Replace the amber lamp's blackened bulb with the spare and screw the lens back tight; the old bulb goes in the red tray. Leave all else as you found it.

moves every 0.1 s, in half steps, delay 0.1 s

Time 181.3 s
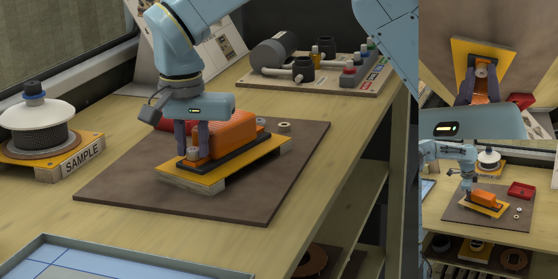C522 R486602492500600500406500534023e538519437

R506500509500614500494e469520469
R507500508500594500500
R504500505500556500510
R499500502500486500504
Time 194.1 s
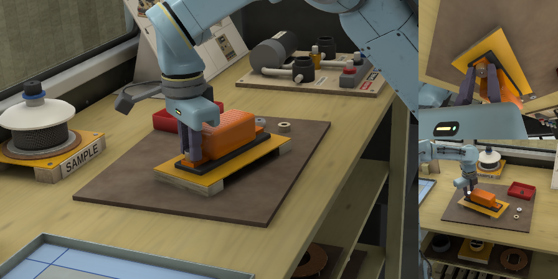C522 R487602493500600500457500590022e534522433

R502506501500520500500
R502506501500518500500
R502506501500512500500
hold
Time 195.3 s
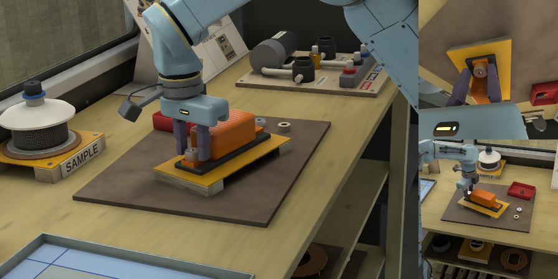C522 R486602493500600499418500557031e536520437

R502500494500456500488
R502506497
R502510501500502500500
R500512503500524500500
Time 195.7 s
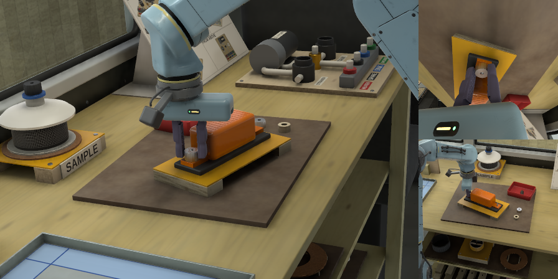C522 R486602491500600499402500521022e539519439

R502512504500540500500
R501512506500550500490
R502512504500552500500
R502512504500552500500
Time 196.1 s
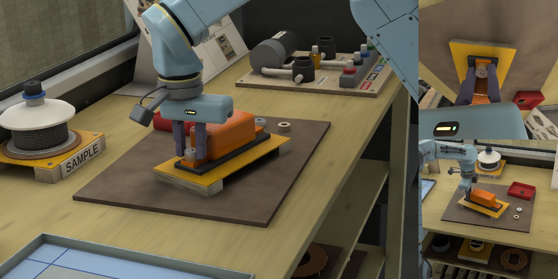C522 R486602492500600500410500544022e538520438

R504512505500552500500
R504512505500552500500
R504512505500552500500
R505512504500550500500
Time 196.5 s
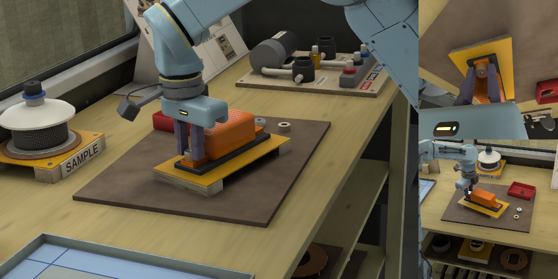C522 R486602493500600500432500574022e535521435

R505512504500548500500
R503512502500532500500
hold
R500500500500500500500
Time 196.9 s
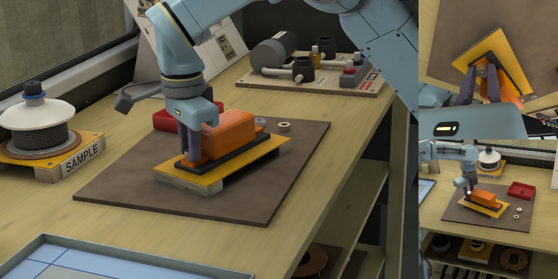C522 R487602493500600500457500590022e533522433

hold
hold
hold
hold
R499500502500500500510
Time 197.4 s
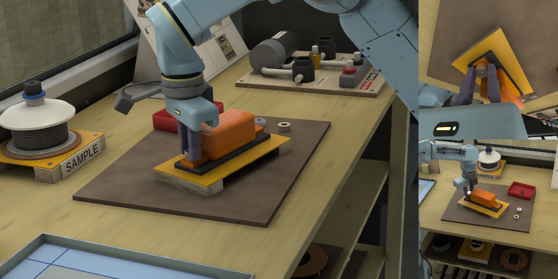C522 R487602493500600500457500590022e534522433

R498500503500498500505
R496500505500496500500
R499500502500494500500
R498500499500494500500
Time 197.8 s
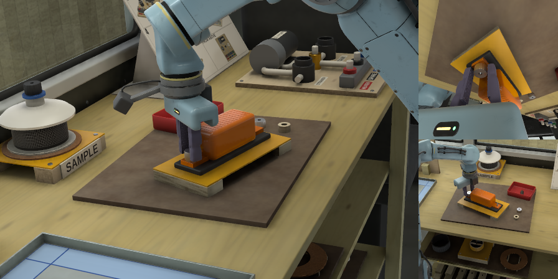C522 R487602494500600500455500589027e533522433

R500500497500496500500
R502502497500496500489
R502508497500500500500
R500512500500506500500
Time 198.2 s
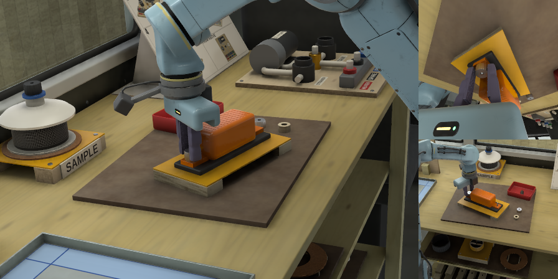C522 R487602493500600500452500588023e534522433

R502514501500514500500
R502514501500524500500
R502514501500528500490
R502514501500528500500
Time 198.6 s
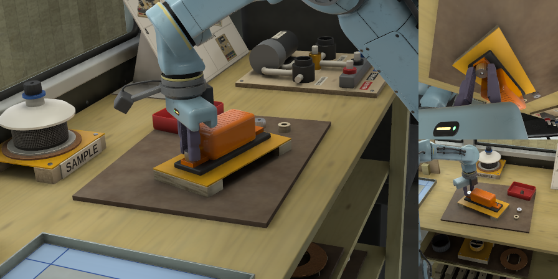C522 R487602494500600500463500593022e533522433

R502514501501518498500
hold
R500514500500504500500
hold
R500512500
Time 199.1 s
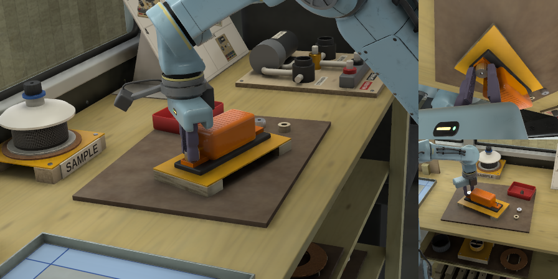C522 R487602494500600500472500596022e532523432

R500508500
R500502500
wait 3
R500502500500502500510
R500502500500502500505
hold
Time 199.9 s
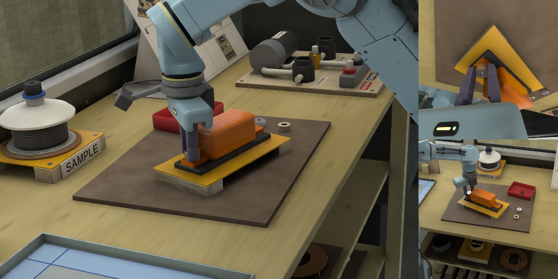C522 R487602494500600500472500596025e532523432

hold
hold
hold
hold
hold
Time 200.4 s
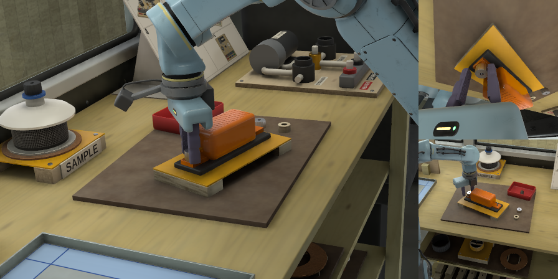C522 R487603494500600500473500596029e532523432

hold
R499490502
R499476504
R500462503
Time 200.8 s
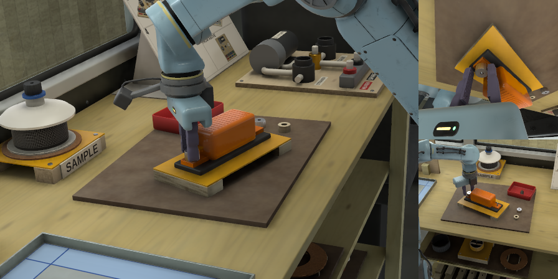C522 R487601494500600500473500596027e532523432

R502456504500498500500
R506454509501486498500
R513458520500470500500
R523470535500450500500
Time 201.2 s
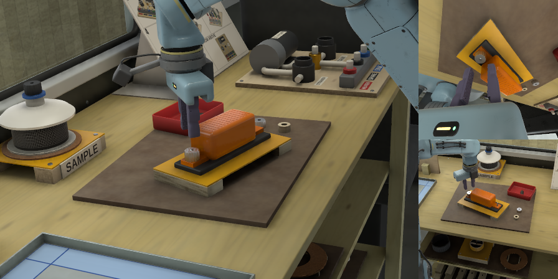C522 R488592496500600500466500594027e536520433

R533480553500434500505
R537490561500426500500
R540498563500424500500
R540502563503426500500
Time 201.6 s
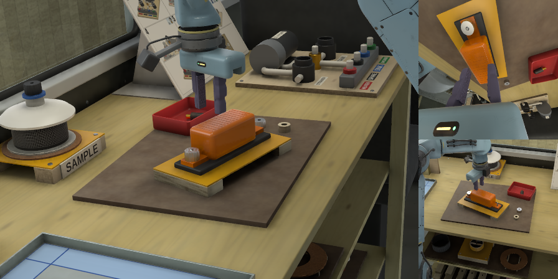C522 R495588507500600500425500567032e541518442

R540506566503424500500
R540510563500424500500
R540516563500422500500
R538520559501424498500
